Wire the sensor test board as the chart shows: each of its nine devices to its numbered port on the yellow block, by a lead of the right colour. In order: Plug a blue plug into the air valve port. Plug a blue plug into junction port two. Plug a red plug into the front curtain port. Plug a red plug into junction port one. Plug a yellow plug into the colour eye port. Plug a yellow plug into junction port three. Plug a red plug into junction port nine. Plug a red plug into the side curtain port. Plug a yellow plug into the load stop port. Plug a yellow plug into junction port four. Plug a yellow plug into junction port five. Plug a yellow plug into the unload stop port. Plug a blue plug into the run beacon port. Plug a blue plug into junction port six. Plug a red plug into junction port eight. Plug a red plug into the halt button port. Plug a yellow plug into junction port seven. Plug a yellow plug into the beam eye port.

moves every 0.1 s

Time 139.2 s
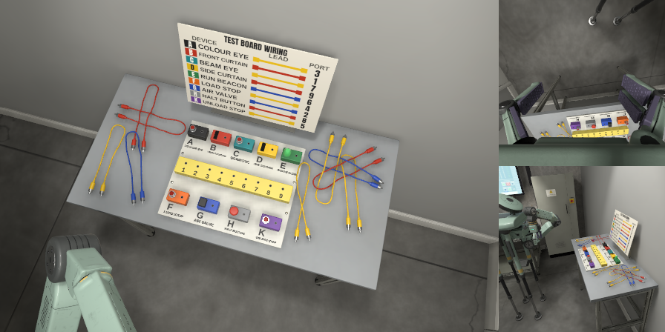C570 R461719216500600500410500544120e407702274

hold
R500498500
R500493500e500493500
R500490500e500489500
R500493500e500492501
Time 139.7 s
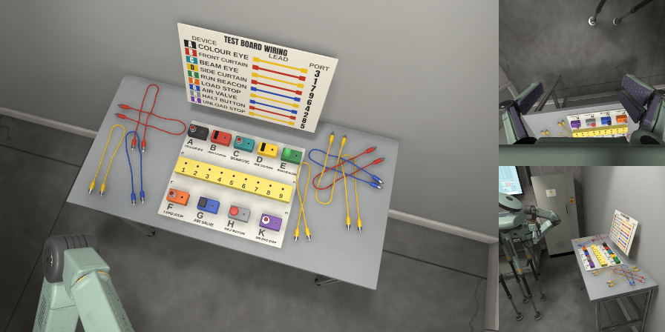C570 R461716216500600500410500544120e407699274

hold
hold
hold
hold
R495504508499496500460
R490509518498491499460
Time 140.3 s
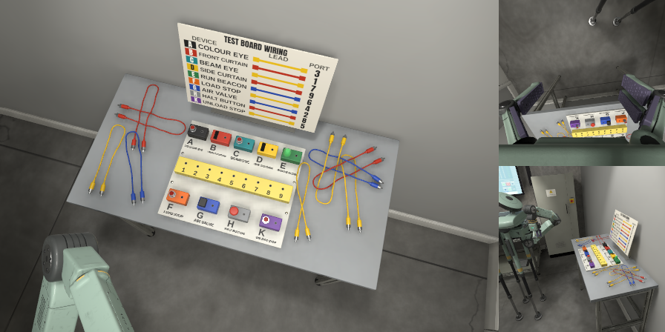C570 R460717218500600499409500542120e406699276

R485513528497485498460
R482516534497479498460
R480519540495471499460
R477522545493465499460
R477522544491462500460
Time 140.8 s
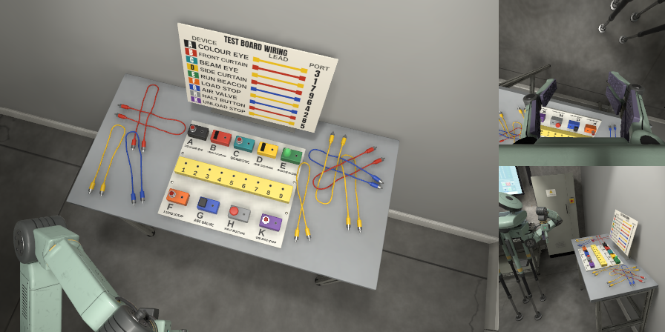C570 R450726238505600492400505496081e381709287

R478520541491461500460
R479518539491461501460
R480517537490461503462
R481518536489461504500e454510491
R482517535488461504500e456508488
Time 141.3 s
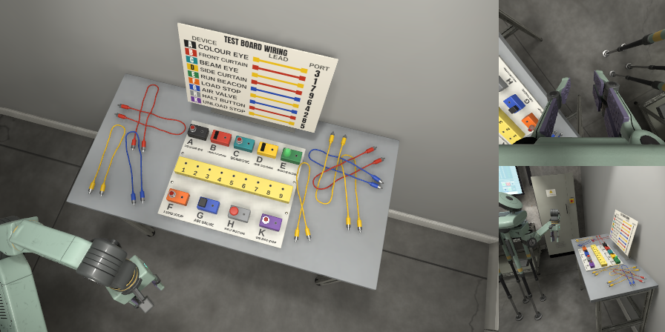C570 R439737259513597479430494429035e352719286

R482516534488462505500
R483516534488463506500
R483516533487463507500
R482516533487463508500
R482516534486463509500
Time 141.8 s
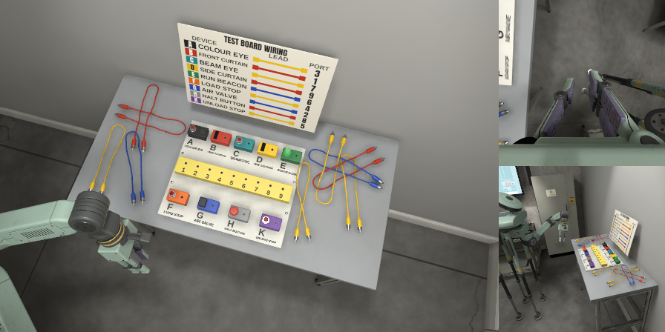C570 R429746278521592467497467406025e335722280

R483516534485464509500
R482517534485465510500
R481518536484465512500
R481518537483466513500
R480519538483466513500
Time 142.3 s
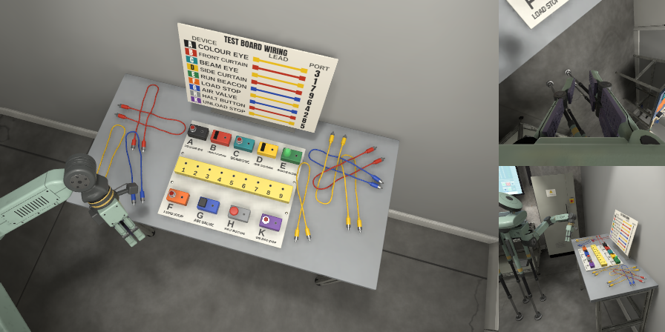C570 R419756298528585455562449441025e329722276

R479519539483468514500
R477520543483468515500
R478522544484471514500
R480522542485476513500
R483521538488481511500
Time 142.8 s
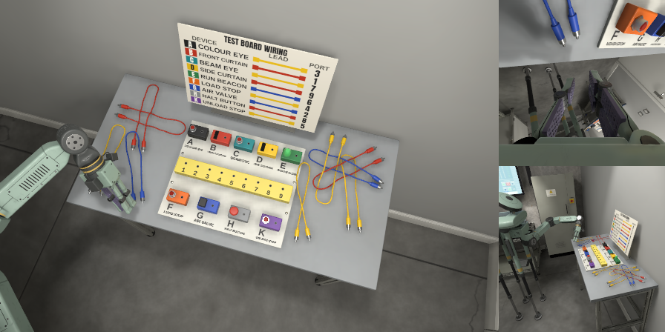C570 R409766319534578448591458497025e334725281

R488518531492487508500
R492515523496492505500
R495512517498497502500
R498507509
R500502502501500500500
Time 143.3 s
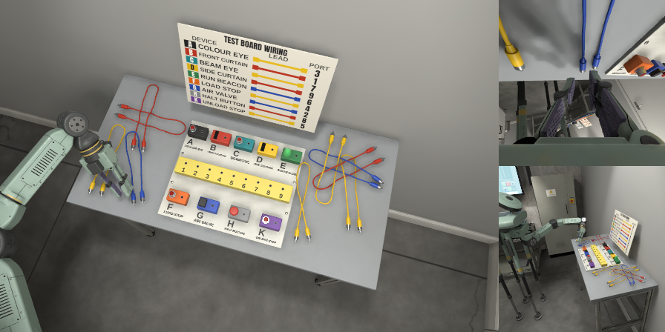C570 R403774333536575444593469519025e342730286

R501500500
hold
hold
hold
R503506499501500500496
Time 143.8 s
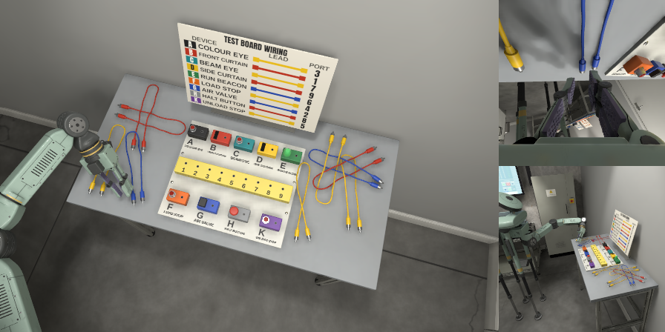C570 R403775333536575445593469519025e341730286

R506512498502500501500
R507515498502500501500
R506515499502500500500
R504513500
R502509501
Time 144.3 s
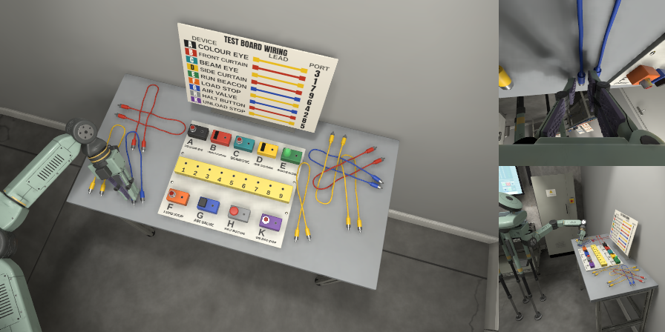C570 R406782333536577447593469518021e340733286

R502506501
hold
hold
R500502500500500500488
hold
hold
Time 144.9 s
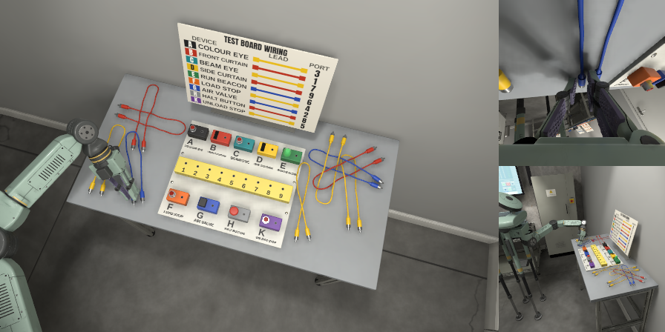C570 R406783333536577447593469518016e341733286

R501501500
hold
hold
R500501500500500500495
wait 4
R498491500
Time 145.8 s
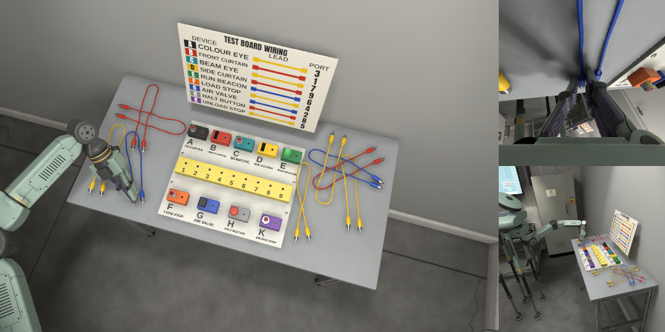C570 R407783333536577447593469518013e341733286

R495480501502500500500
R494469504509502496500e491477490
R495461507517504492500e482474483
R496457510526505489500
R497457513532507488500
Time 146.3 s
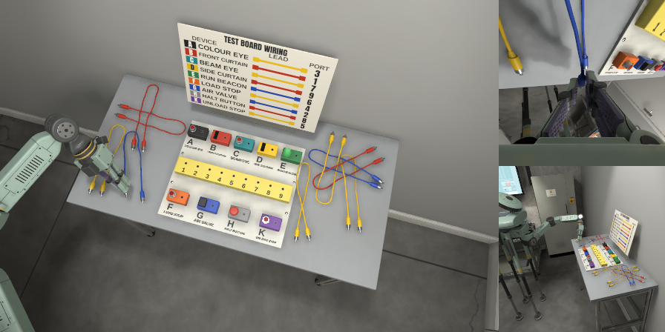C570 R404768335540583461591459507013e333722279

R498457514536509490500
R498461514537509492500
R498462515537508495500
R497462516537508498500
R497462518537508501500e480505482
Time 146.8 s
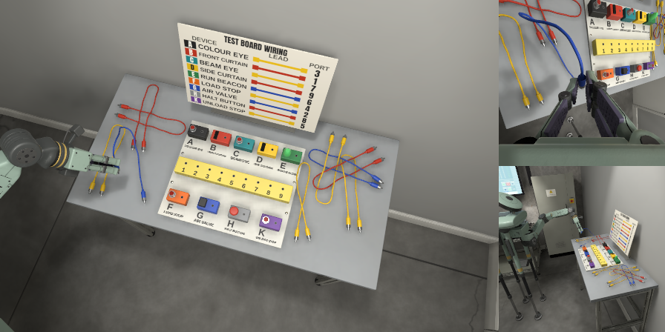C570 R403744344551584519581460457013e318714263

R496460522538507503500e483508486
R495458527535505505500
R495454530532504506500
R495455531521502502500
R494458530511500498500
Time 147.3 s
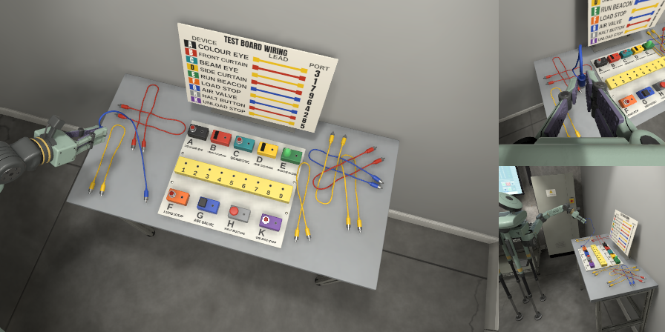C570 R400719359549564559577499436013e315714259

R495463525506500497500
R497467519504499497500
R498471513504499497500e510500510
R498474510503500497500e509505512
R498477508503500498500e508502509
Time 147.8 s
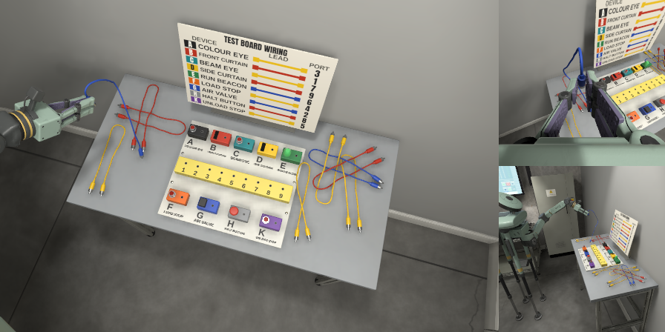C570 R399701369553556564577500436013e321713266

R499478506503499498500
R500477503503499498500
R500478502502500498500
R500479502502500498500
R500479501502500498500
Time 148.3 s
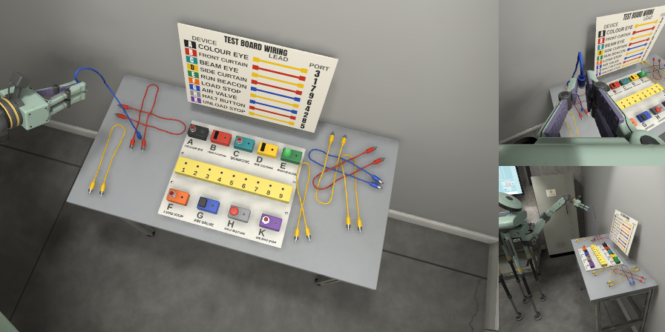C570 R398689371554551566577500437013e325710267

R500479500502500498500e507497504
R500478500503500498500e507501507
R500477501503500498500e508498506
R500476500503500498500e508494503
R501475499503500498500
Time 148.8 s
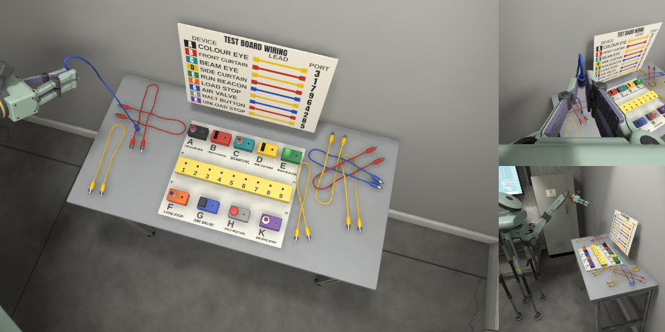C570 R398677371557546568577500436013e330708270

R500476500503499498500e510493504
R500486500
hold
hold
hold
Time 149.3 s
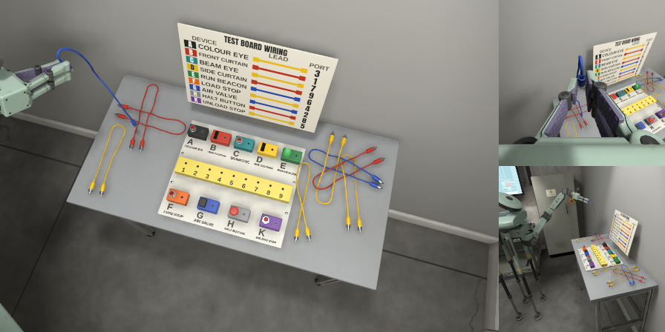C570 R398670371557544570578500437013e332706270

hold
hold
hold
hold
R500499500
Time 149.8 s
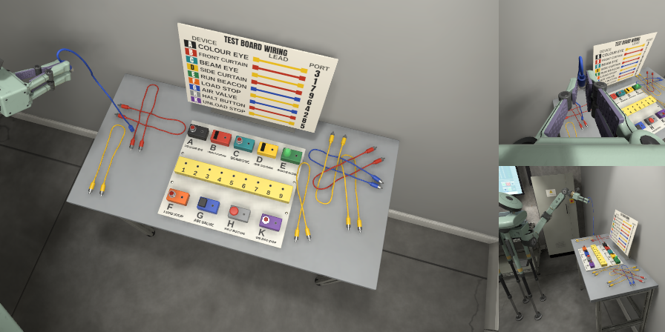C570 R398670371557544570578500437013e332706270

hold
hold
hold
hold
hold
